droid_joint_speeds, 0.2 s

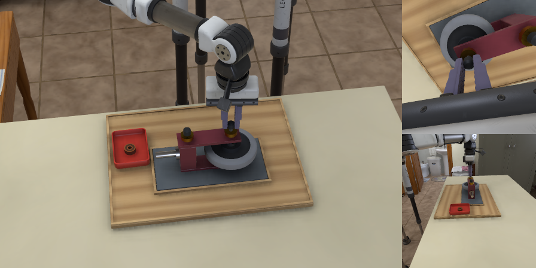R joints 40 104 -84 103 -75 92 51, 721 111 152, 1 0 -100, 21 -98 0, 16. Torso joints 599. Base. Camera 1763 281 1227, -67 -15 -73, -21 98 -1

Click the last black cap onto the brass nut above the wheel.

[0.00, -0.05, -0.07, 0.03, -0.07, -0.06, 0.01, 1.00, 0.000, 0.000, 0.000, 0.00]
